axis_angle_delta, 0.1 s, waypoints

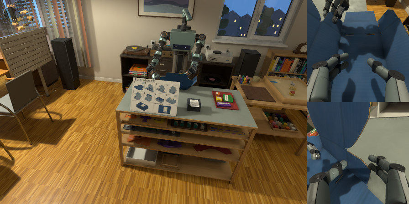R 723 -167 848, 51 66 -55, 64 -72 -27, 50, tips 0 -35 145, 12 33 146, -12 33 147. L 626 1 848, 3 -67 -74, -100 3 -7, 44, tips 0 31 145, 12 -30 146, -12 -30 146. Base. Camera 2497 37 1754, -83 -13 -54, -18 98 3

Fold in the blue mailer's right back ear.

right position: 0.0 0.8 -0.2; rotation: 0.32 -0.06 -0.95 1.7; gripper: 5.0; thumb: 0.0 0.0 0.0; index: 0.0 0.0 0.0; middle: 0.0 0.0 0.0
left position: 0.1 -0.1 -0.5; rotation: 0.31 -0.55 -0.78 3.9; gripper: 4.4; thumb: 0.0 0.0 0.0; index: 0.0 0.0 0.0; middle: 0.0 0.0 0.0
base: 0.0 0.0 0.0
